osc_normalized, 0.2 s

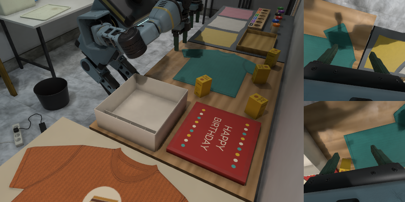R 486 -114 180, 7 0 -100, 0 100 0, 89. L 423 232 163, 6 0 -100, 0 100 0, 89. Base. Camera 886 -1096 683, -39 67 -64, 87 50 0

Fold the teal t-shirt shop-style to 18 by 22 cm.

[0.002, -0.029, -0.170, -0.010, -0.154, -0.002, -0.51, -0.019, -0.110, -0.143, 0.002, -0.122, 0.001, -0.51, 0.000, 0.000, 0.000]
